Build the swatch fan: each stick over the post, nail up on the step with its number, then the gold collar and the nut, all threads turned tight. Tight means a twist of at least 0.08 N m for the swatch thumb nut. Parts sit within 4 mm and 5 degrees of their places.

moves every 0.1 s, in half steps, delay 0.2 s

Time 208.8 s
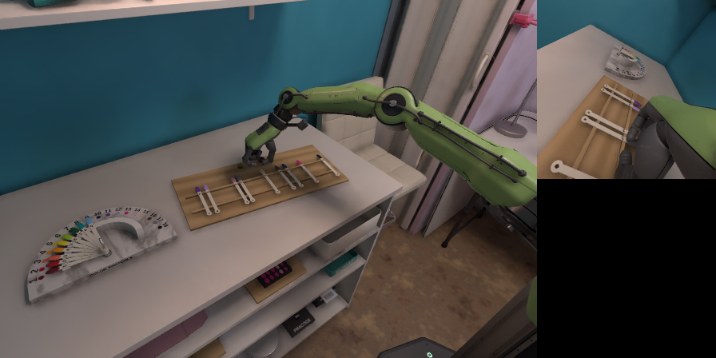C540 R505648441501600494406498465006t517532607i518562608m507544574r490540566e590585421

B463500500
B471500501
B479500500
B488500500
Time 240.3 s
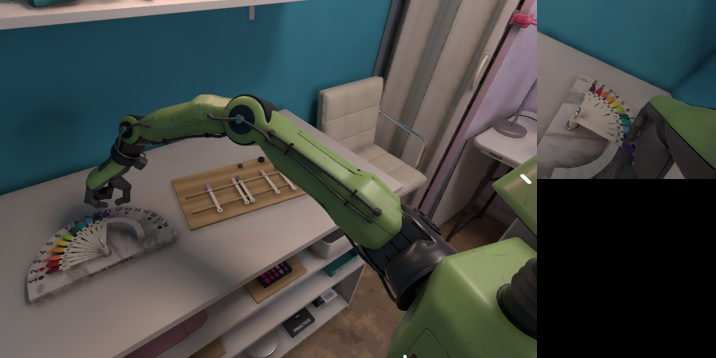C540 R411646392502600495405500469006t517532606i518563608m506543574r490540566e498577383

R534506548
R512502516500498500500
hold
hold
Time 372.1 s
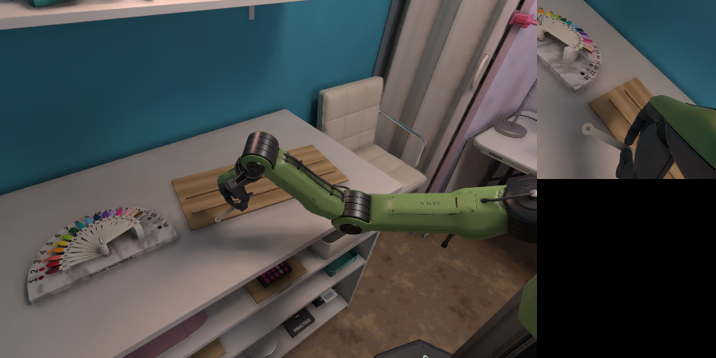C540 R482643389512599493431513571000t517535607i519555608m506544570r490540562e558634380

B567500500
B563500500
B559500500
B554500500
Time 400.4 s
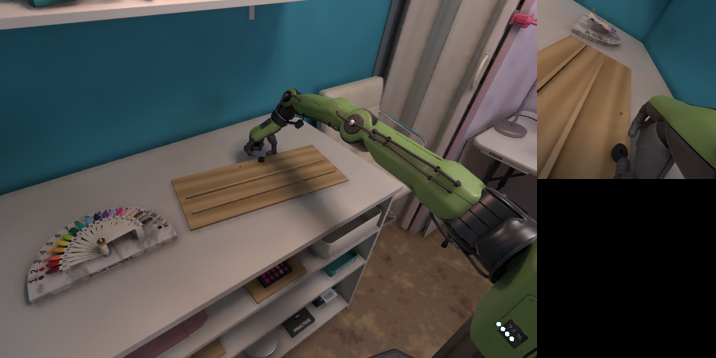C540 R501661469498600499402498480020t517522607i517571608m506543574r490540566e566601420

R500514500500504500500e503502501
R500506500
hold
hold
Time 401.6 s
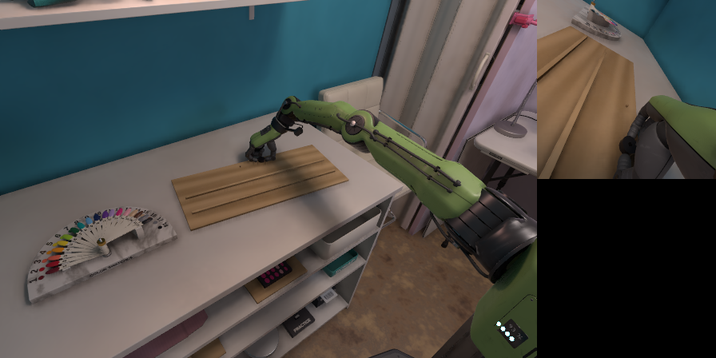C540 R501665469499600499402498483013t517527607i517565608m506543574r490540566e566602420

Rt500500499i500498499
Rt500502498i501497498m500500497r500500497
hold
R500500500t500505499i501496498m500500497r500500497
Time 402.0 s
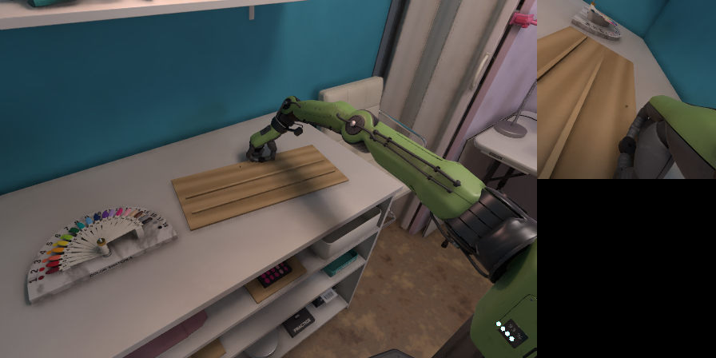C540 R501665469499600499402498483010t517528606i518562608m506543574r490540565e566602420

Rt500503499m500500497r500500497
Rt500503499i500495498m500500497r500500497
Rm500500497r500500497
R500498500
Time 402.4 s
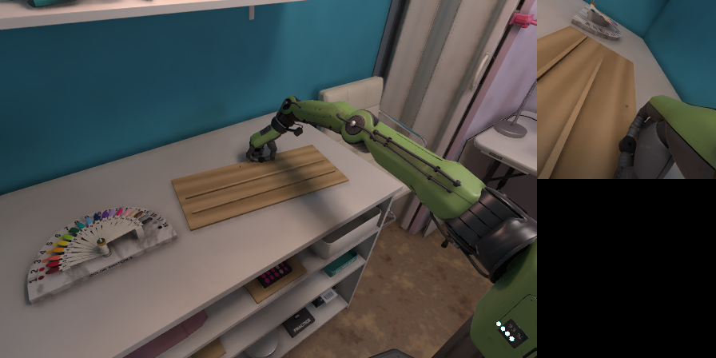C540 R501665469498600499402498483008t518530606i518562608m506543569r490540561e566602420

R500494500500498500500m500500497r500501498
R500488500
R500482500500498500500
R499476498m500501498r500501499
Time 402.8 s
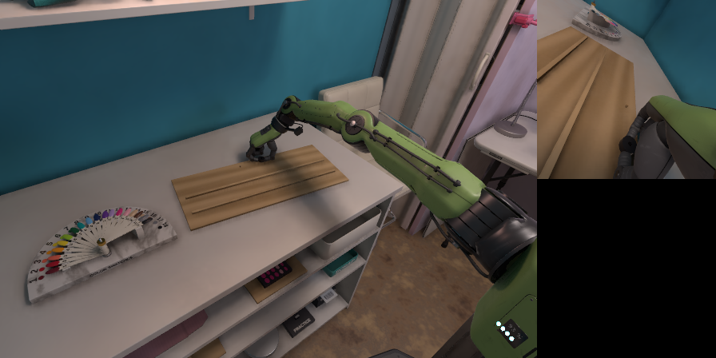C540 R501665469498600499402498482008t518530606i518562608m506544566r490541559e566602420

R499468498497498499500e492494497
R499466498
R500480500499498498500
hold
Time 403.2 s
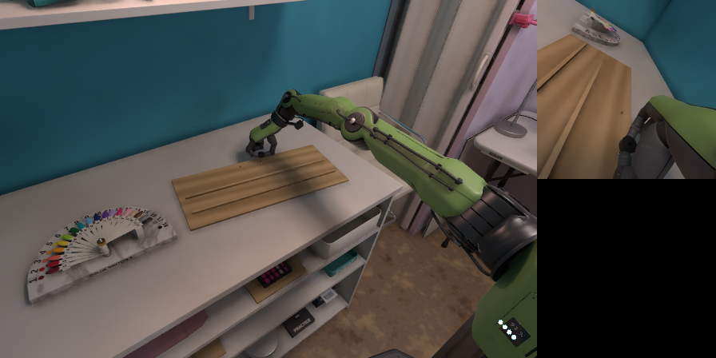C540 R501658469499600498402499481009t518530606i518562608m506544564r490542557e565601419

hold
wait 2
R502500499
hold
hold
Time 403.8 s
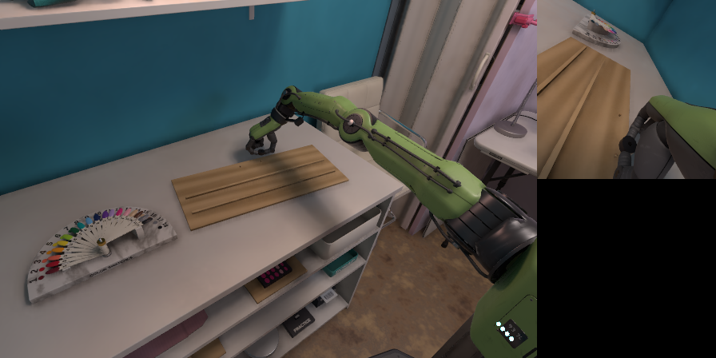C540 R501657469499600498402499480009t518530606i518562608m506544564r490542557e564600419

hold
R486498471498486501500
R473494444497470499500
R466490430497464499500
R468492429497464499500
R468490429497464499500
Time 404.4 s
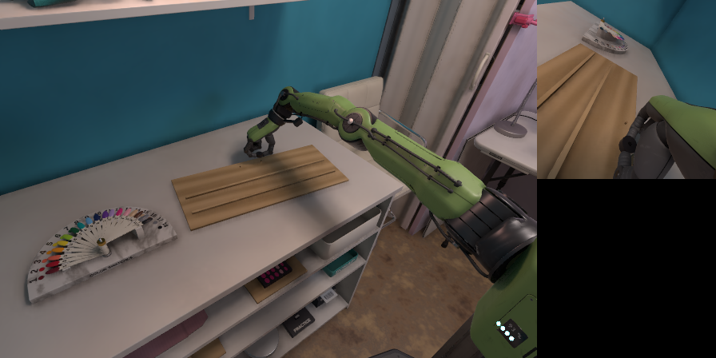C540 R497657461500600497406499467009t518530606i518562608m506544564r490542557e562598418

R472490427497464499500
R472488427498466501500
R472488424498466501500
R474488424498466501500
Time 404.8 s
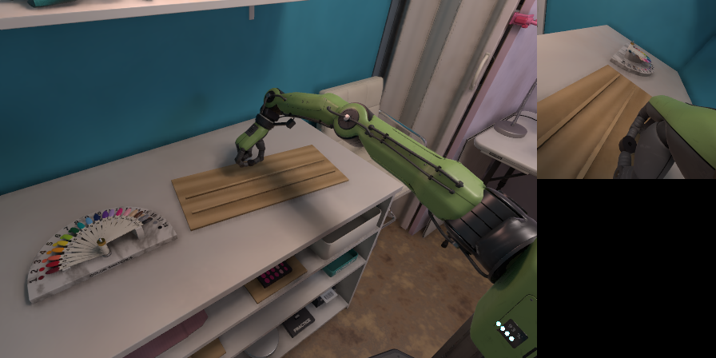C540 R491655446502600496418499443009t518530606i518562608m506544564r490542557e558594415

R476488423498464501500
R478488422498464501500
R480486421500464500500
R481484420500466500500
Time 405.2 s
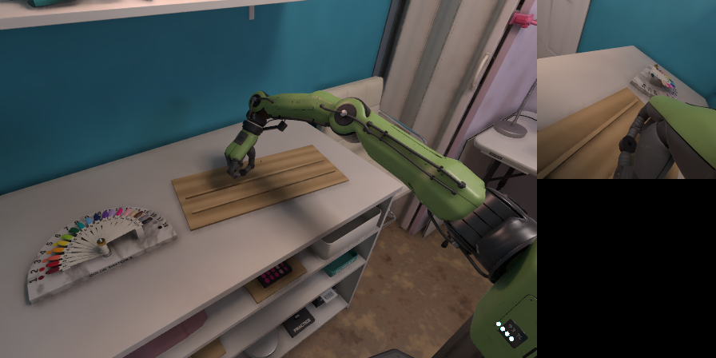C540 R486653432502600496432498426009t518530606i518562608m506544564r490542557e554590412

R483484419499466503500
R485484418499464503500
R488482419501464502500e481468474
R489482417504466503500
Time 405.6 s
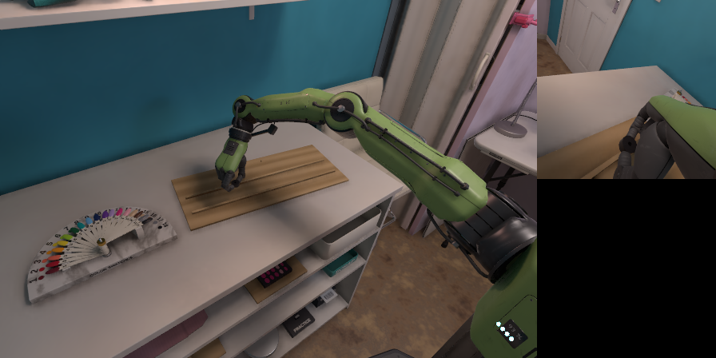C540 R482649413502600497457498410009t518530606i518562608m506544564r490542557e549583406

R492480415504466503500
R495484416504466503500
R497482424502468504500
R501488451501480502500
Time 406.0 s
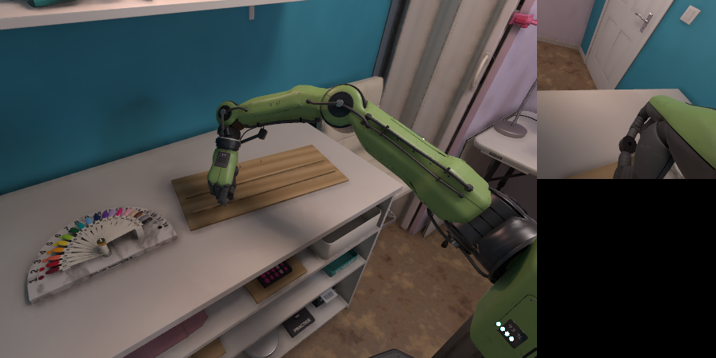C540 R480646397501600499478500402009t518530606i518562608m506544564r490542557e545577401

hold
hold
hold
hold
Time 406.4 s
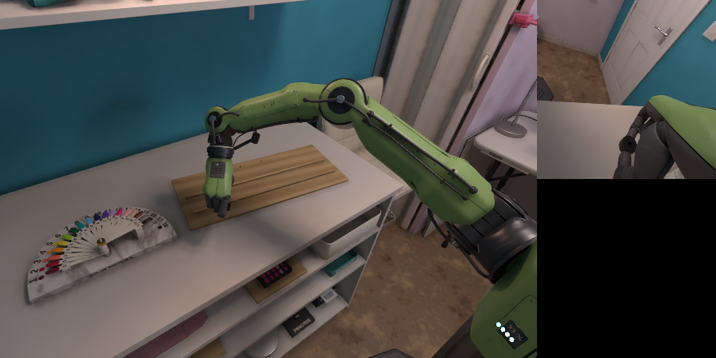C540 R480644387500600501493501400009t518530606i518562608m506544564r490542557e543573396

hold
B503500500
B511500500
B522500500
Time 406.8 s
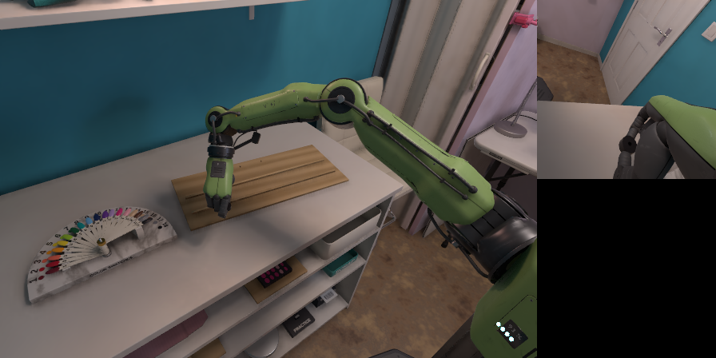C540 R480644387500600501493501400009t518530606i518562608m506544564r490542557e543573396

B534500500
Rt499501499 B544500500
B553500499
B559500499
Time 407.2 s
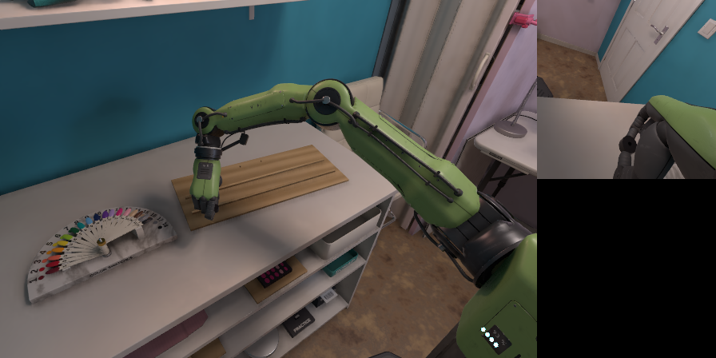C540 R467644383500600500493500400009t518530606i518562608m506544564r490542557e531573392

B564500499
B567500499
B568500499
B566500499
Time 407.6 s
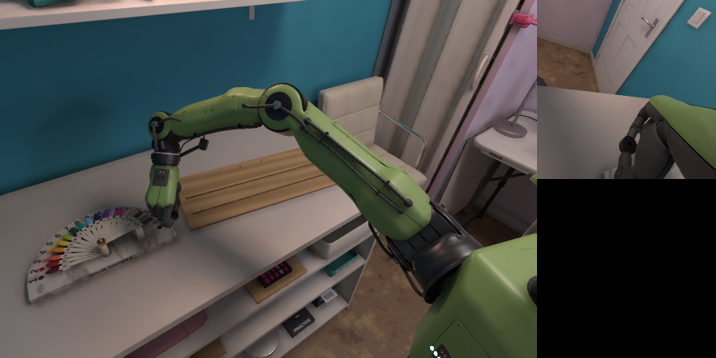C540 R445644376500600500493500400009t517530607i518562608m506544564r490542557e513573387

B562500499
B556500499
B549500499
B540500499
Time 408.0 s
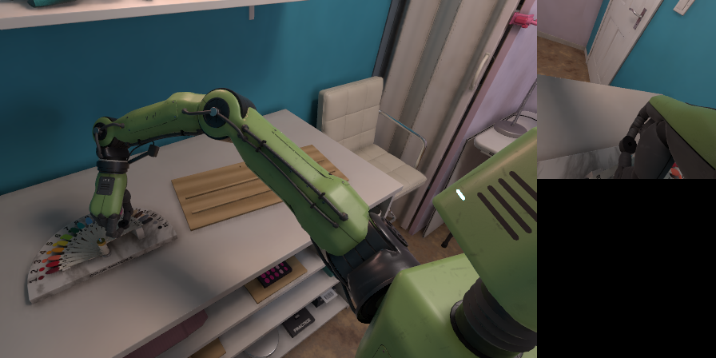C540 R416644367500600501493501400009t517530607i518562608m506544564r490542557e480573377

B529500500
B517500500
hold
hold
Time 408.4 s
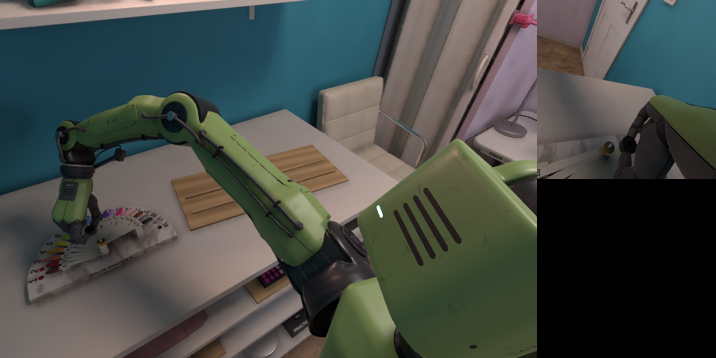C540 R404644364500600501492501400009t517530607i518562608m506544564r490542557e469573373

hold
hold
hold
R507504497500486500500
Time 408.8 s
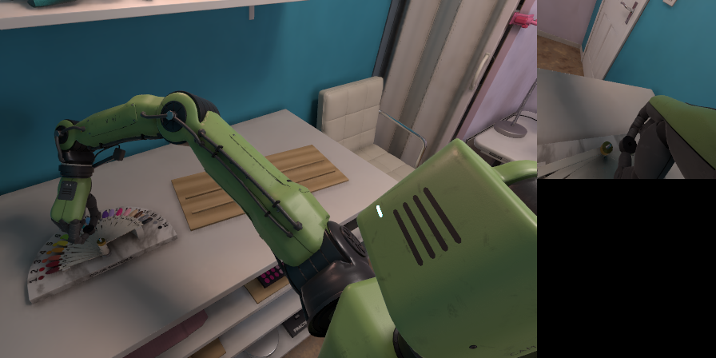C540 R404644364500600501492501400009t517530607i518562608m506544564r490542557e468573373

R518506496500472500500
R520506495500468500500
R517506494497470499500
R512508497
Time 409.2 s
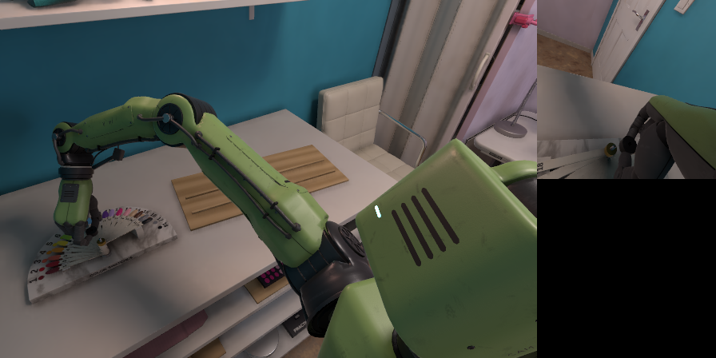C540 R407645363500600500508500400009t517530607i518562608m506544564r490542557e466573371

R505510497
R502510499500504500500
R500508500
hold
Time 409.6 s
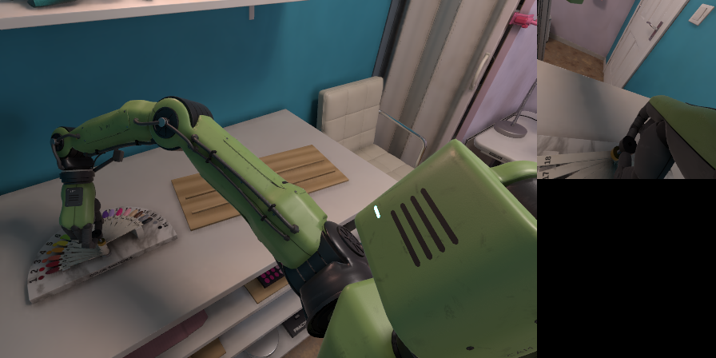C540 R409647363500600500514500401009t517530607i518562608m506544564r490542557e466574371

R500502500
hold
hold
hold
hold
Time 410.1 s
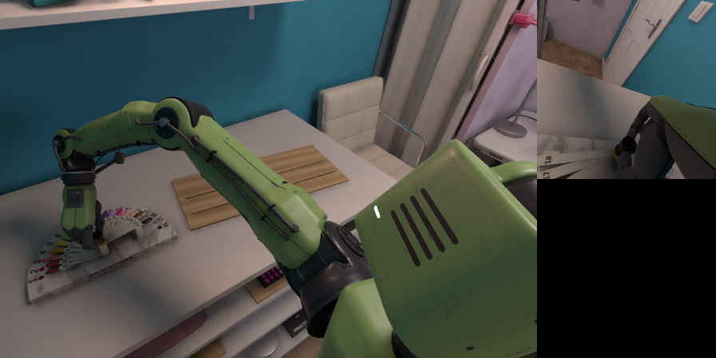C540 R408647363500600500514500401009t517530607i518562608m506544564r490542557e466574371

R500498500
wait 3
R500502500500502500500
R499506498500504500500
R499506498500504500500
R500506500500504500500t501503499i501497499
R500506500
R500506500500502500500t501503499i500497500
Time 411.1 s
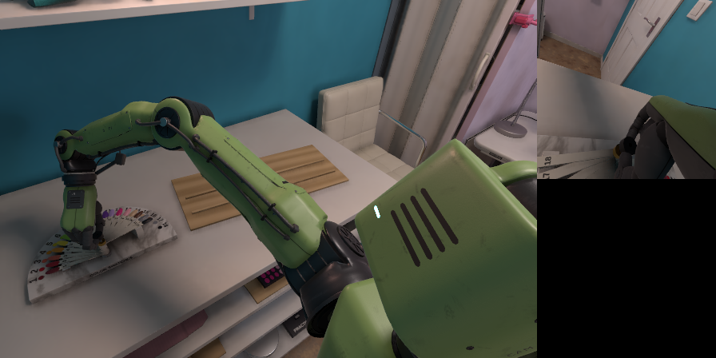C540 R408648363500600500511500401006t517530606i518558607m506545564r490542557e466574372

Ri500496499
hold
hold
Ri501495498
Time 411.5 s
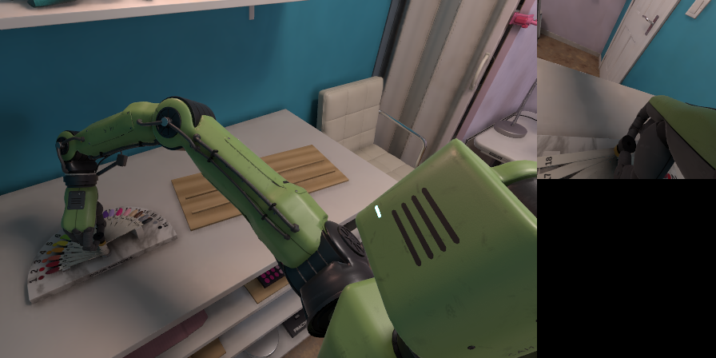C540 R408649363500600500510500400006t518531607i518561608m506544564r490542557e466574372

R501504497t500501499i501498499
Rt500499500i500499500
Rt500498500i500501500
Rt500497501i499502500
Rt500496501i500504500
Rt499493500i499507499m500499504r500499504
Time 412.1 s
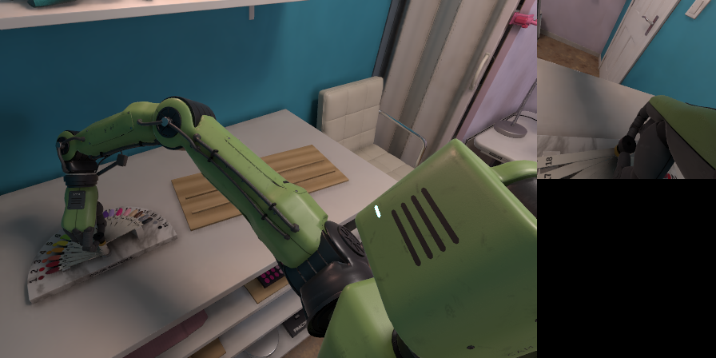C540 R408649363500600500510500401011t518528607i518563608m506544564r490542557e466575372

Rm500500506r500499505
Rt499499499i499503500m500500506r500499506
Rm500500506r500499505
R500500500t500502499
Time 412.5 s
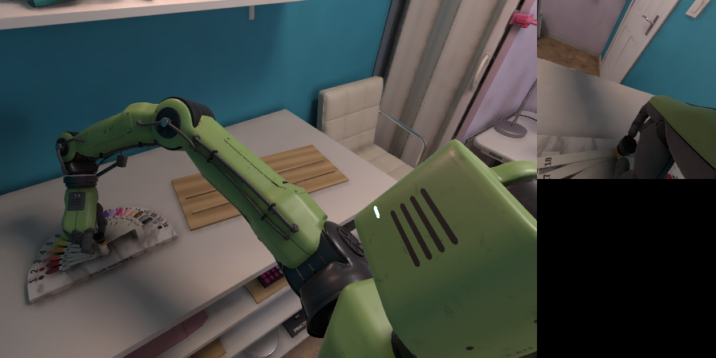C540 R408649363500600500510500401020t517522607i517570607m506544570r490541562e466575372

R507500501499490498500
R515500504498480496500m500500501
R520500504496474497500m500500501
R519500507495476498500
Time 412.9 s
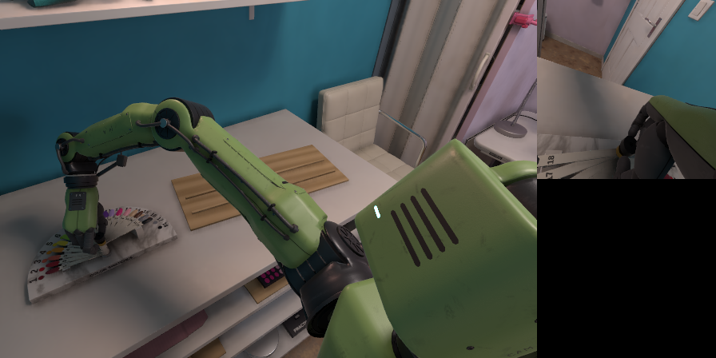C540 R410649363501600499517499401018t517524606i517570608m506544573r490540566e465575371

R509498522497490499500
R499498534503504501500
R492500515503512501500
R488500488503514501500
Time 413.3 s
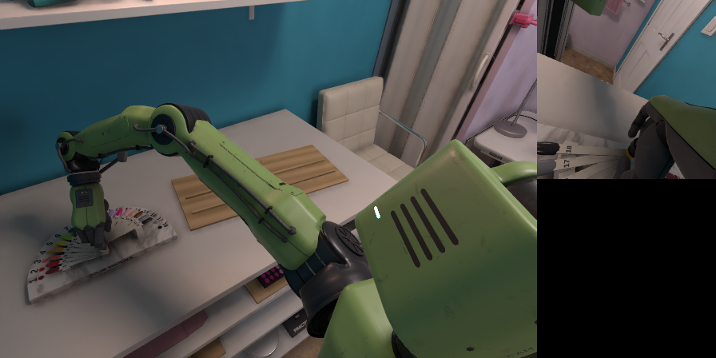C540 R412649367502600498525498403018t517524606i517570608m506544574r490540566e465577371

R483500484504518503500i500498499
R480500490504524503500i500498499
R480500496503528501500
R481500502503528501500i500497499
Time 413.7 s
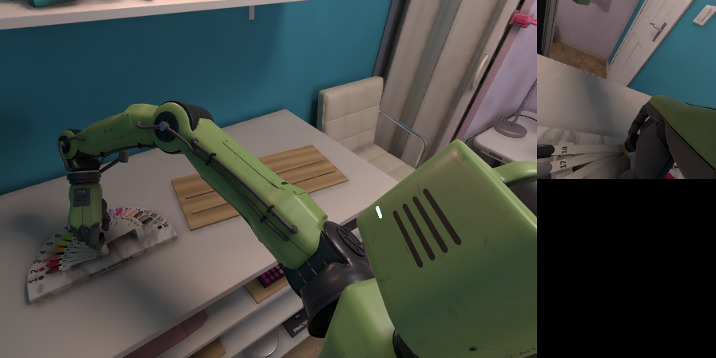C540 R409649365500600500513500401019t517524606i517571608m506544574r490540566e466576372

R481500511501530502500
R482500513501530502500
R491500473500510500500i500497500
R504500434500488500500i500500501
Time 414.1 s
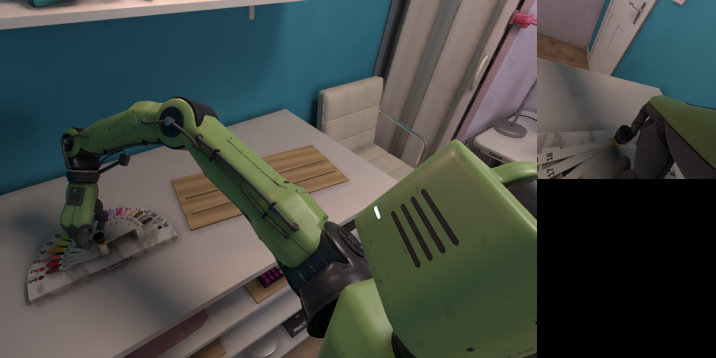C540 R405649367500600501492501400017t517524606i517569607m506544574r490540566e468575374

R511498453500478500500
R516498497498478501500i500501500
R520500515497476499500
R522500509496476497500t504501500
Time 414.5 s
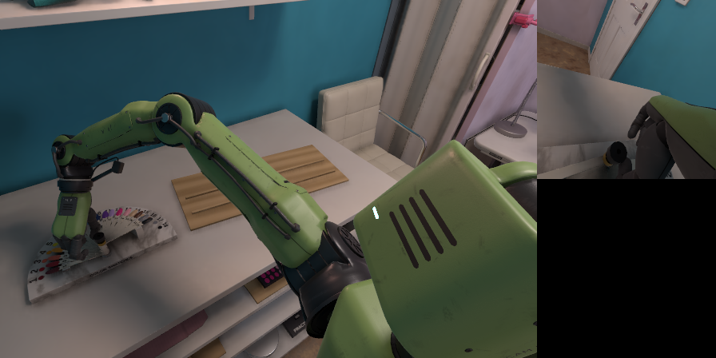C540 R406649359500600501501501400018t514523607i517569608m506544574r490540566e467573372

R522500500496474497500t505501500
R521500497496474497500
R522500485496480495500
R520500482496486495500t503503498
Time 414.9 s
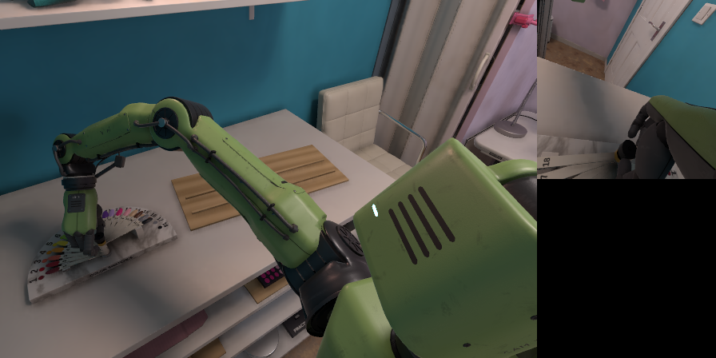C540 R410649361501600498521498402019t517522607i517569608m506544574r490540566e465574370

R508500521499496498500t500504498
R494500561503504501500t498504498
R489502545504510503500t497502499
R488502503504514503500t498499501
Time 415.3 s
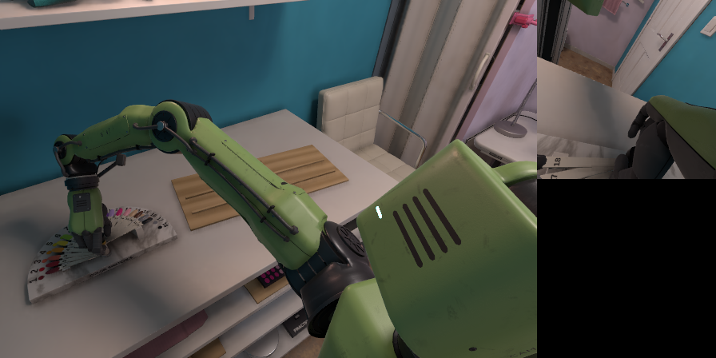C540 R412649365502600498525497403016t520525606i517569608m506544574r490540566e465577371

R484498485504518503500t498499501
R480500490505524502500
R479502497503526501500t499499500
R481500502503528501500
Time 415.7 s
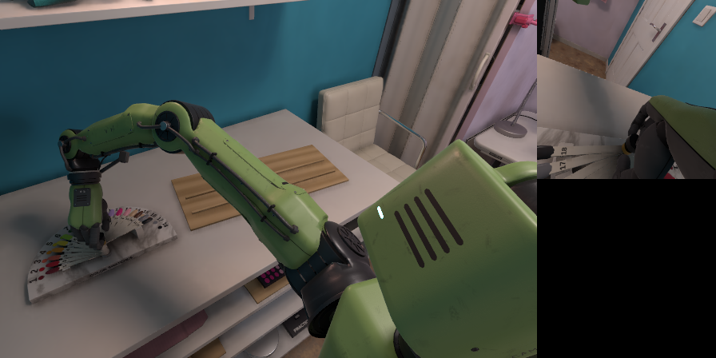C540 R409649365500600500513500401017t517525606i517571608m506544574r490540566e466576372

R482500513501530502500
R482500513501530502500
R491500473500510500500i500498499
R504500434500488500500i500499500
